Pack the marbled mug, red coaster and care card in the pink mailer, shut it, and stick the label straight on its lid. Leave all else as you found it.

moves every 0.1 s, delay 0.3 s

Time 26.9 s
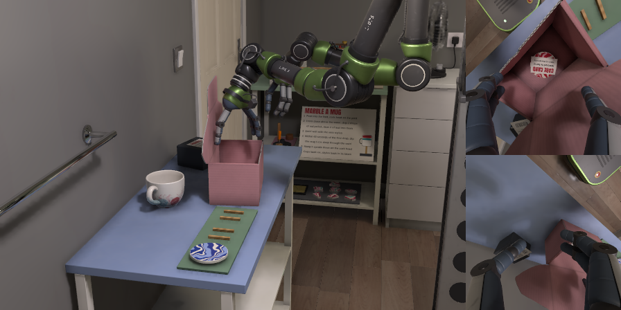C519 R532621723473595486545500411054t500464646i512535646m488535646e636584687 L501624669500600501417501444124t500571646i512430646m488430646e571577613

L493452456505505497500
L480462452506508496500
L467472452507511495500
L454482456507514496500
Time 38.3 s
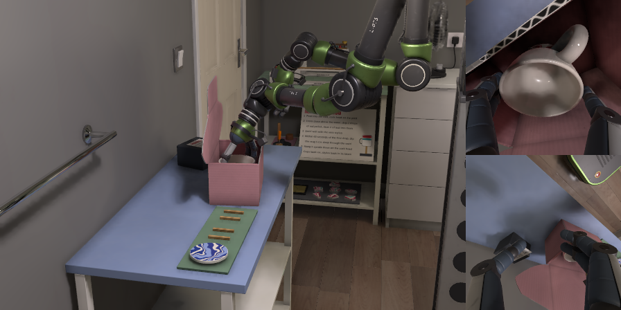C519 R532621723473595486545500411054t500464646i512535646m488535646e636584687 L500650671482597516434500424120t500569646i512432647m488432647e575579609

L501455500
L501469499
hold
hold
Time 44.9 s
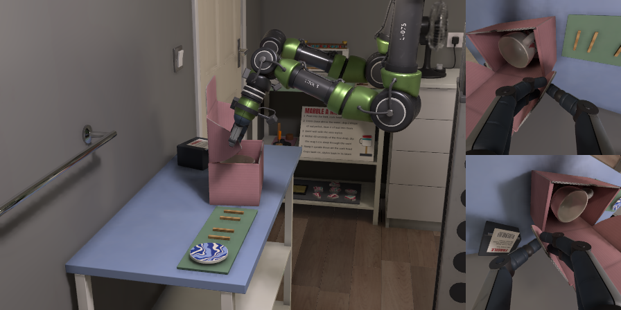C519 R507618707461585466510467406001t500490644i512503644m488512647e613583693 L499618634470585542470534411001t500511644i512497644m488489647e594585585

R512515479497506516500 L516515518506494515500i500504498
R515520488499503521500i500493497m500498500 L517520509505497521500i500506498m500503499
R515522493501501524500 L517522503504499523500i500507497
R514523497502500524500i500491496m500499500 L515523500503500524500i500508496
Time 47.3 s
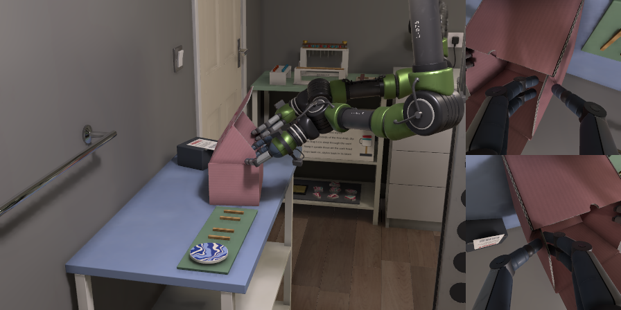C519 R517634695418548468518470406000t500491644i512505645m488508646e649583687 L511634644428548549461530413029t500526645i512480646m488479646e610582566

L502499498
L510494494i500499500
L519488488
L528481482
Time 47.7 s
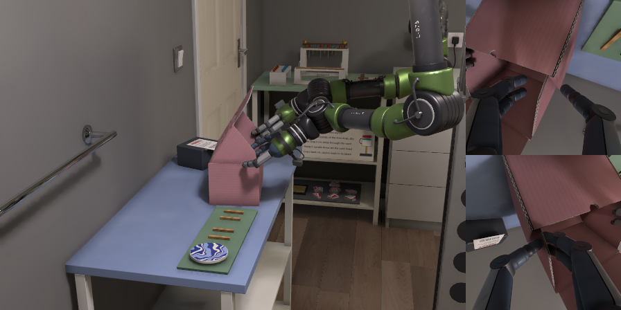C519 R517634695418548468518470406000t500491644i512505645m488508646e649583687 L511634644428548549461530413053t500536646i512466647m488466647e610582566

Ri500480488m500493497 L532475477499501499500
L530466479496506497500
L524459483492510495500
L513457491489514493500
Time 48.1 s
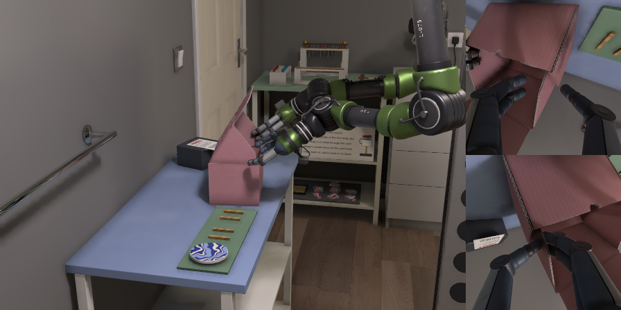C519 R517634695418548468518470406000t500491644i512505645m488508646e649583687 L516631641428549549461530413054t500536646i512465647m488465647e613580561

L503460497487516493500
L494464503487517493500
Rt500513495i500479487m500494498 L488466506486518493500
L485468509487518492500
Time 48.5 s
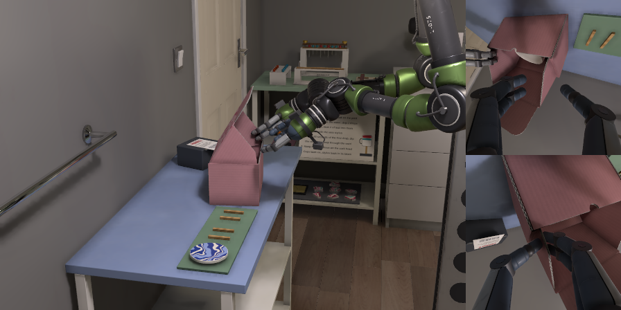C519 R517634695418548468518470406000t500491644i512505645m488508646e649583687 L525619635435556552454526415054t500536646i512465647m488465647e619575551

L484469510487518492500
L483471511487518492500
L482472512487519492500
L481474514487519492500
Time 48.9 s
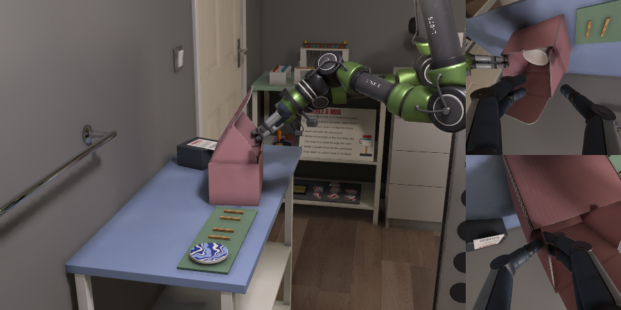C519 R517634695418548468518470406000t500491644i512505645m488508646e649583687 L523609636449568553442518421054t500536646i512465647m488465647e620578560

L480475515488519492500
L480477517488519492500
L479478518488519492500
L479480521488519493500
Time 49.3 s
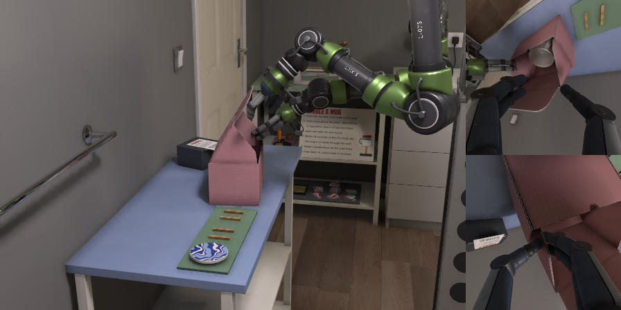C519 R517634695418548468518470406000t500491644i512505645m488508646e649583687 L516598641469581551426513434054t500536646i512465647m488465647e609583573

L478482522488519493500
L478485523488519492500
L478488524488519492500
L477491524489519492500
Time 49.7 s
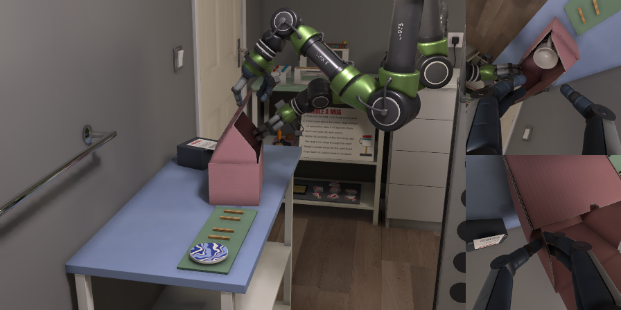C519 R517634695418548469518470406000t500491644i512505645m488508646e649583687 L510591647488589543414512451054t500536646i512465647m488465647e591584588

L477494525489519493500
L477497525489519493500
L478499526488519494500
L480502526488519494500
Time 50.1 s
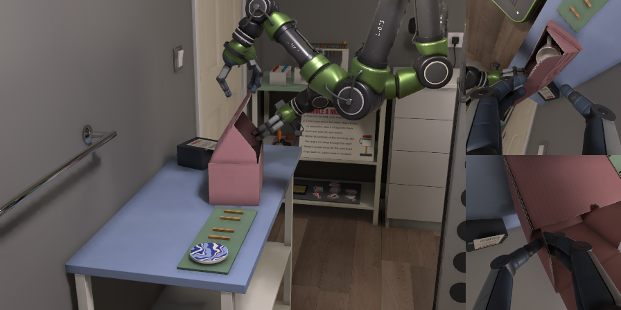C519 R517634695418548468518470406000t500491644i512505645m488508646e649583687 L502587655505595531406514469054t500536646i512465647m488465647e574580601

Rt500512495m500495498 L483505526488519494500
L491512524489518494500
L500517521490517494500
L514520513493512496500
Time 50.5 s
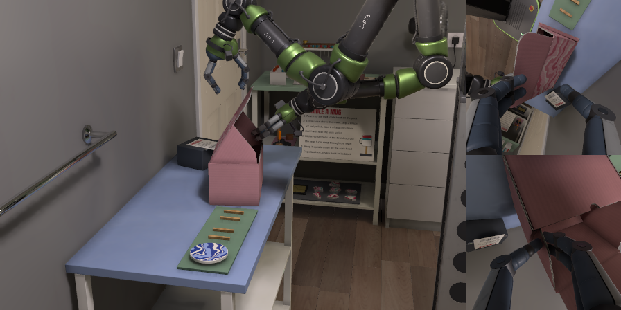C519 R517634695418548468518470406000t500491644i512505645m488508646e649583687 L495587664518597515403519489054t500536646i512465647m488465647e561574612

L524520505
L528519499499502501500
L527517496501500503500
L523517496501500504500
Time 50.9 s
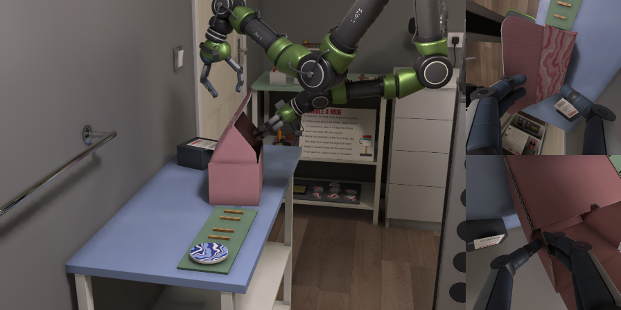C519 R517634695418548468518470406000t500491644i512505645m488508646e649583687 L494592671526597498404526505054t500536646i512465647m488465647e556569619

L520520497501500505500
L517523498501500505500
L514526498501500505500
L509527498501499505500i500498500
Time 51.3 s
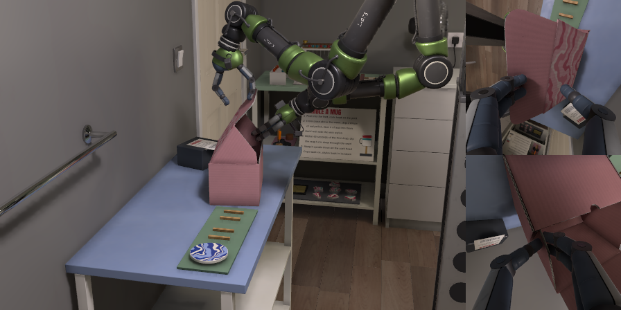C519 R517634695418548468518470406000t500491644i512505645m488508646e649583687 L502598670524597497403524507053t500536646i512466646m488466646e563573615

L504528499500499506500
L498528499500500507500m500498501
L492526500501500509500
L488523500501500511500
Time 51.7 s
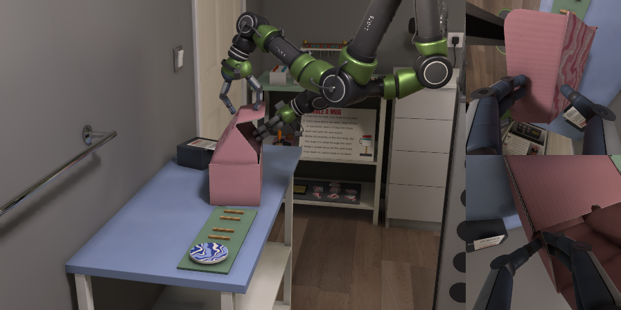C519 R517635695418548468518470406000t500491644i512504645m488508646e649583687 L507606670518598498402518507053t500536646i512466646m488466646e570577611

L486519500501500513500i500501500
L489513500501500510500
Lm500502500
hold
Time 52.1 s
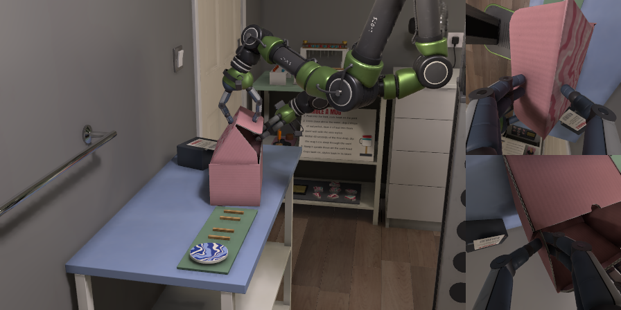C519 R517634695418548468518470406000t500491644i512504645m488508646e649583687 L504614670509600499401509507056t500537646i512464646m488463647e573579608

hold
Li500502501m500503500
hold
hold
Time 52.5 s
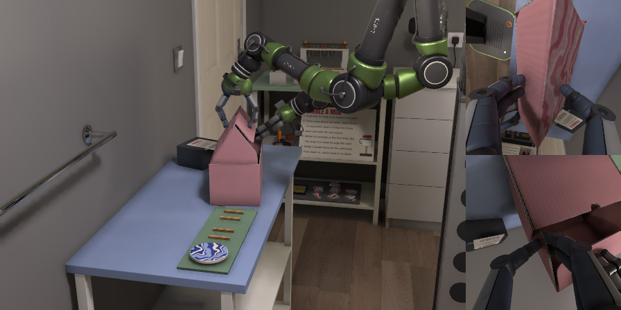C519 R516634695418548468518470407000t500491644i512504645m488508646e649583687 L502617671501600500400501508055t500536646i512464646m488463647e575579607

Li500502500m500503500
R501500498
hold
hold
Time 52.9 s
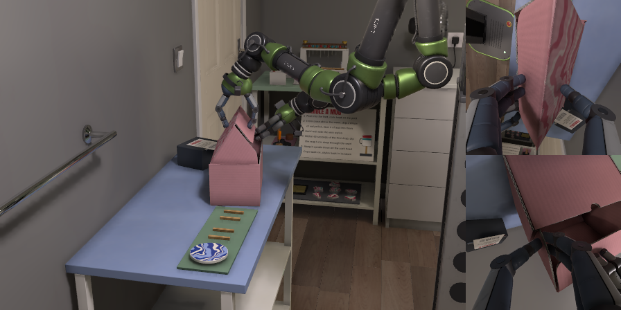C519 R516634695418548468518470407000t500491644i512504645m488508646e649583687 L501617671501600500400501507055t500536646i512465647m488464647e575579607

Lm500503499
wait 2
Rt500506497i500489494m500498499
Rt500500499i500499500m500499500
Rt500499500i500501500m500502500
Rt500498500i500503500m500503500 Lm500503500
Rt500497500i500504499m500504499
Rt500491500i500510500m500508500
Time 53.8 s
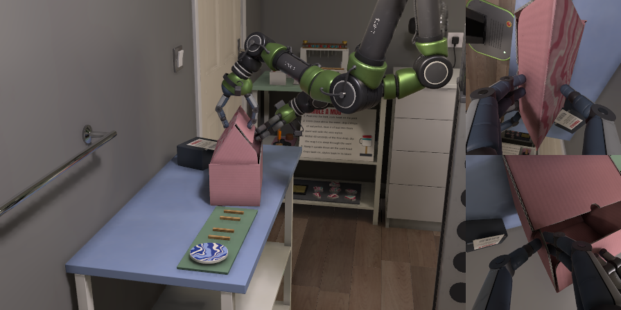C519 R517634695418548468518470407001t500489644i512505645m488509646e649583687 L502617671501600500400501507054t500536646i512465647m488465646e575579607

R500500499t500482500i500517501m500515500 L500500499500500501500
Rt500486501i500515502m500513501
Rt500493501i500510501 L500500499
hold
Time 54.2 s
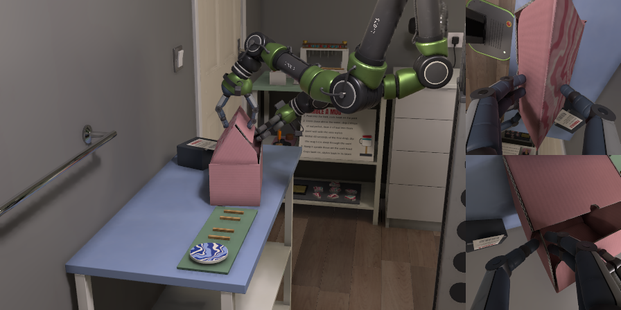C519 R517634695418548468519470407009t500485644i512510645m488513646e649583687 L502617671501600500400501507054t500536646i512465647m488465646e575579607

R506496502 Li500501500
R516490506i500501500
R528483511
R538478515
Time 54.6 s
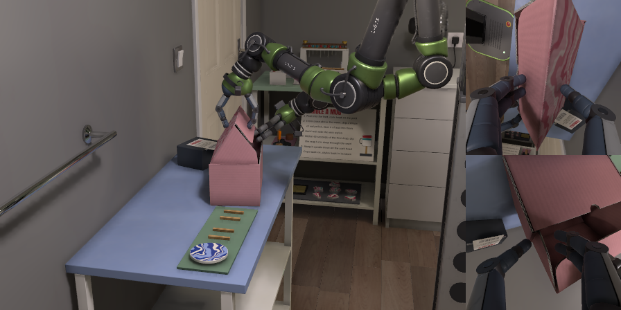C519 R517634694418548468519470407036t500472645i512525646m488525647e649583687 L502617671500600499400500507054t500536646i512465647m488465646e575580607

R539478519496503501500
R534482522490508502500
R523490522485512502500 L503503498501499505500
R511498521482514502500 L510508496501498512500m500502500
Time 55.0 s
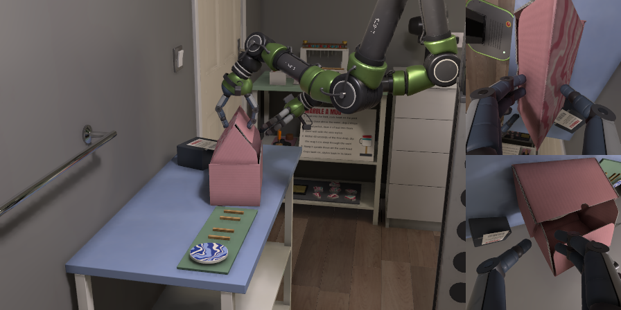C519 R526629698418548468518469407036t500472646i512525646m488526647e656581685 L501617671500600499400500507054t500536646i512465647m488465646e575580607

R501504518481515502500 L516514495502498519500
R495508516481515502500 L519518496502499522500i500500499
R492510514481515502500 L519520496502499524500i500500499
R489512513481515501500 L518521497501500524500i500499500m500501501
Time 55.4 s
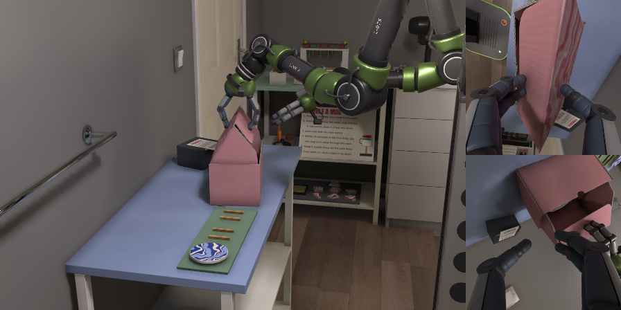C519 R533626706413541472507454411036t500472646i512525646m488526647e663578678 L503618670493600500400493506054t500536646i512465647m488466646e577580605

R487513513481515501500 L516521497501500522500
R485514512481515501500 L514520498501501519500
R484514512481515502500 L510516499501500509500t500498499m500501500
R484514511481515502500 L507509500500500496500
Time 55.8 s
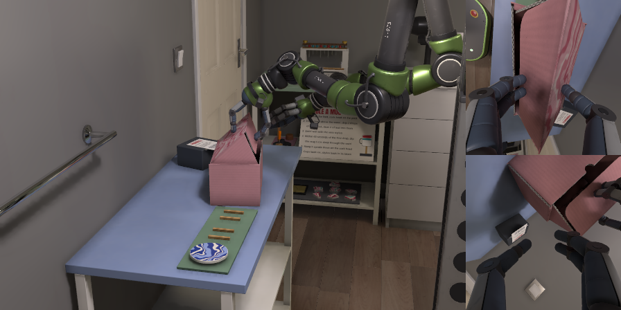C519 R530629711408533479494435424036t500472646i512525646m488526647e659579678 L508624669467594502406467505055t500537646i512465646m488466647e588584595

R483514511481515502500 L505503500499500485500t500497499
R483514511481515501500 L504501500499500479500t500498499
R483515512481515501500 L505502500498500476500t500495500i500503500m500504499
R482514511481515501500 L505503500498500476500t500494500i500504500m500504499
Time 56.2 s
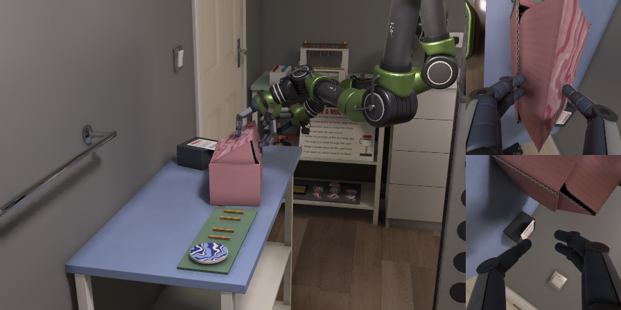C519 R524634716404527489484420443036t500472646i512525646m488526647e653581680 L511629669460592503409460505057t500539645i512464646m488464647e592584591

R482515511481515502500 L506506500498500476500t500493500i500504500
R482515510481515502500 L506511499499500476500t500498500i500499500m500497500
R481515511481515502500 L506513499499500479500
R480515510481515501500 L504511499499500486500
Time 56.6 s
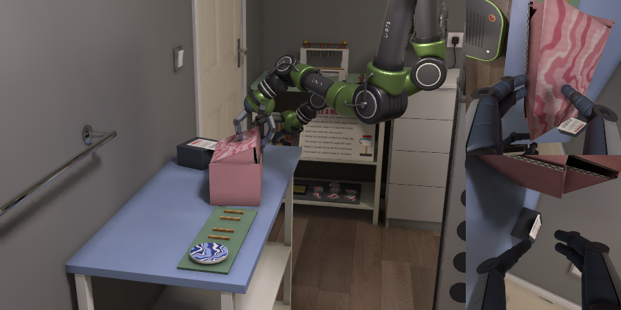C519 R518639720403524501478409465036t500472646i512525646m488526647e646583683 L513630669485599501401485505052t500536645i512467646m488469646e588583596

R477516510481516501500 L503509499
R474518509481516501500 L502508499500500497500
R471519507484513501500 L502506499
R468520504488509501500 Lt500499501
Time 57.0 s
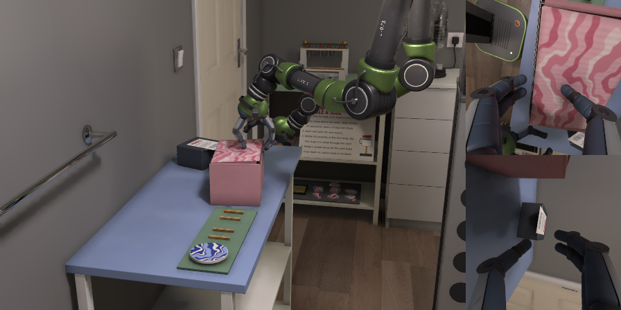C519 R511644724403523513476403491036t500472646i512525646m488526647e638584686 L515634669507600499400507505054t500537645i512466646m488466646e582582601

R472516502493505500500
R482510500
hold
hold
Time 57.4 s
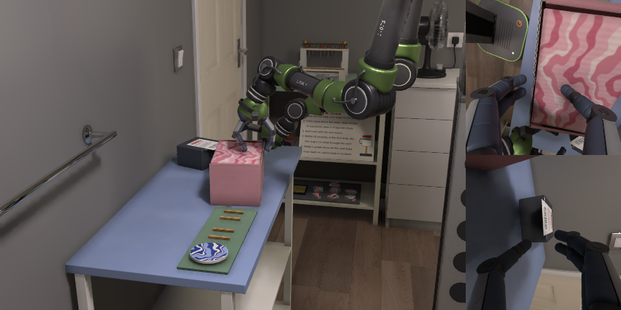C519 R501651727406524523478403512036t500472646i512525646m488526647e626584691 L515635669508600499400508505054t500536645i512466646m488465646e582582601

R501499499500500500500
hold
R499499499t500504500i500496500m500496500 L501500499
R491499499t500505500m500495500 L500490498
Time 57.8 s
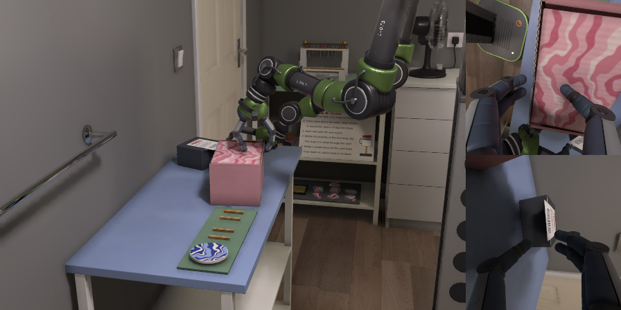C519 R498653727406525523478404514036t500472646i512525646m488526647e620584692 L515635669508600499400508505053t500536646i512466646m488465646e582582601

R481499498500501500500t500505500i500495500m500495500 L496479496500500500500
R474499497t500505500i500495500m500495500 L482474485500498502500
R474499496t500505500i500495500m500495500 L467478473500496505500t500500499
R482499497t500505500i500495500m500495500 L455485462500495506500
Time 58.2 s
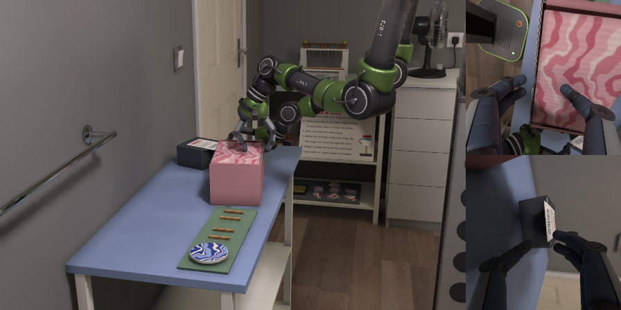C519 R497653727406525523478404514030t500475646i512523646m488523647e620584693 L515635669509600499401509505053t500536646i512466646m488465646e582582601

R491499498t500505500i500495500m500495500 L450490457501495507500
R498499499t500505500i500495500m500495500 L448492456501495508500
Rt500505500i500495500m500495500 L448493455500494508500
Rt500505500i500495500m500495500 L448493456500494508500
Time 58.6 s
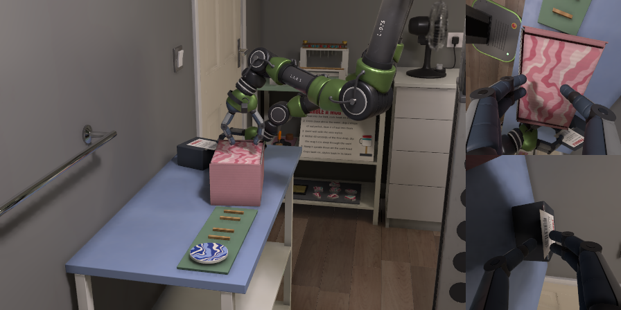C519 R488653727406525524478404514017t500482646i512517646m488516647e611582694 L504627661504600500400504501053t500536645i512466646m488465646e580582600

Rt500505500i500495500m500494500 L450494458500494508500
Rt500505500i500495500m500494500 L465495470500496506500
Rt500505500i500495500m500494500 L482497484
Rt500503500i500498500m500498499
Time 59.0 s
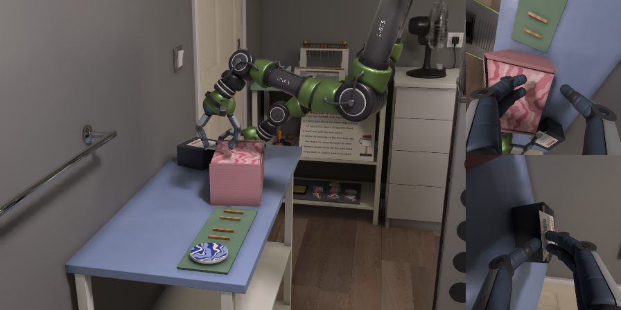C519 R488653726406525524478404514005t500488646i512511647m488511647e611582695 L485625646496600501400496495053t500536645i512466646m488465646e577582598

Rt500504498i500498499m500495498 L500499499
Rt500508496i500495497m500492496
Rt500510494i500493496m500490495
hold
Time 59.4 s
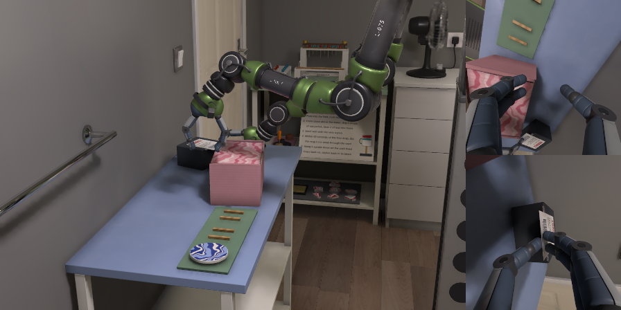C519 R488653726406525524478403514000t500491646i512507647m488509648e611582695 L478624640492600501401492492053t500536645i512466646m488465646e574581597

hold
Rt500508496
hold
hold
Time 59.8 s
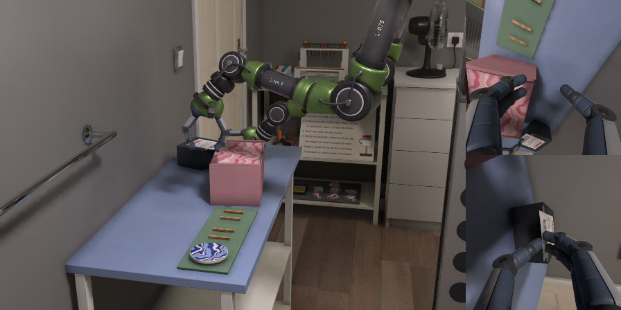C519 R488653726406525524478403514000t500493645i512507646m488508647e610582695 L478624640491600500401492492053t500536645i512466646m488465646e574581597

R502495499
R503490499
R504484498
R505480498
R504475497t500504499i500497499m500493498
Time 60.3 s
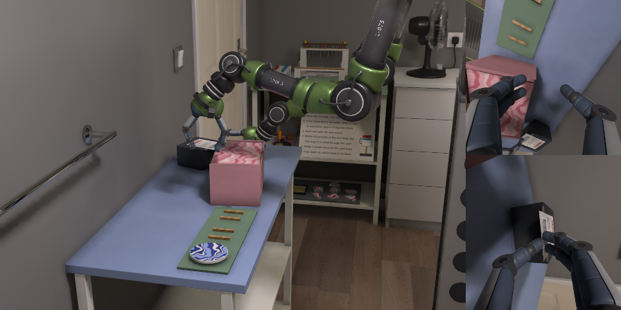C519 R488653726406525524478403514000t500493644i512506646m488508647e611582695 L478624640491600500401492492053t500536645i512466646m488465646e574581597

R504472497499500500500t500502500i500498500m500496499
R504466497498500497500t500502499m500497499
R506460496496500494500i500498499
R507453495495500491500
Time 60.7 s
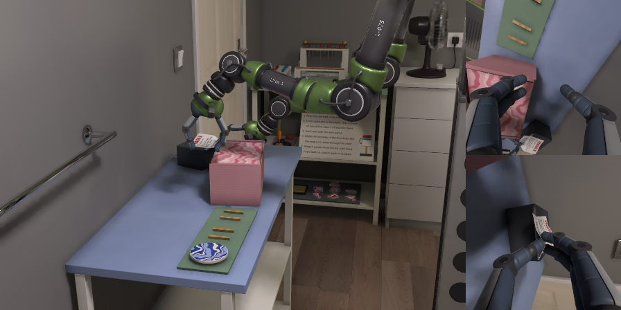C519 R489647726406525524478404514000t500495643i512505645m488505645e615583693 L478624640491600500401491492053t500536645i512466646m488465646e574581597

R509450493494499490500t500504498
R511445487493497489500t500505498i500497499m500496498
R513443478493495489500t500506497i500496498
R516447466495492491500i500495498m500495498
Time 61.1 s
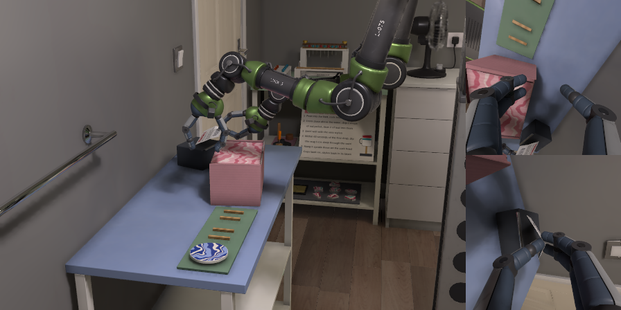C519 R491635725408532523472406518000t500494644i512505645m488505646e619584692 L478624640492600500401492492053t500536645i512466646m488465646e574581597

R518457454496488494500
R520471444498485498500t500506498m500494498
R520483438499483501500
R520492436501482503500
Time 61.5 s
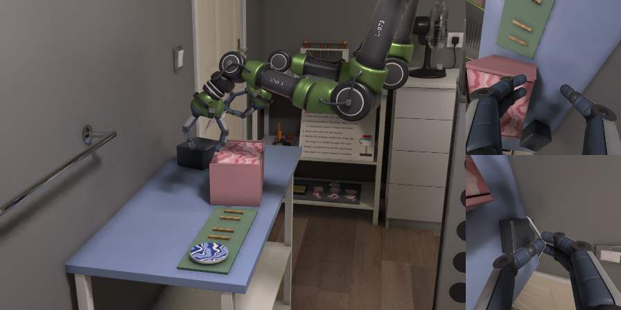C519 R494619720412543517461411523000t500495644i512505645m488505646e620584692 L478624640491600500401492492053t500536645i512466646m488465646e574581597

R520498435501481504500t500506497
R519504435501481505500
R518509438501482505500
R515518451501485504500
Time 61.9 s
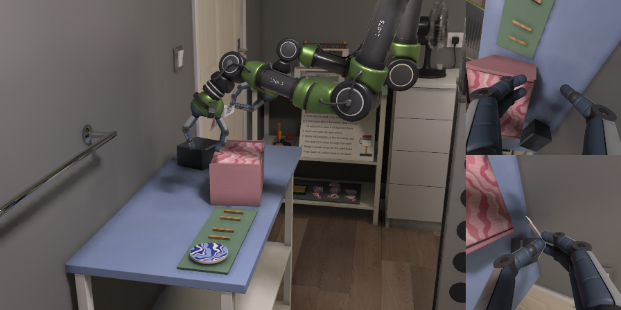C519 R500610701411546502455413518000t500495644i512505645m488504646e627584690 L478624640491600500401492492053t500536645i512466646m488465646e574581597

R510523467501490502500
R506520483500494501500
hold
hold
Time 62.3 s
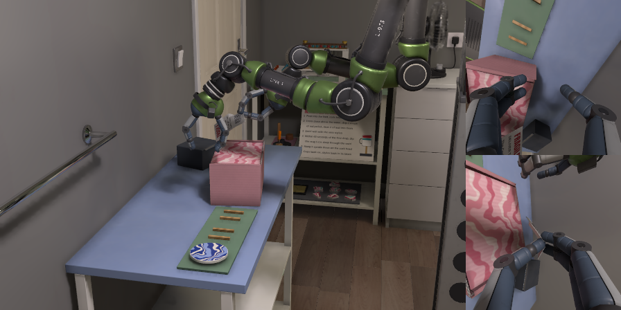C519 R506612677411541482457410506000t500495644i512505645m488504646e634584689 L478624640491600500401492492053t500536645i512466646m488465646e574581597

R501500499
hold
hold
R501500500494504501500
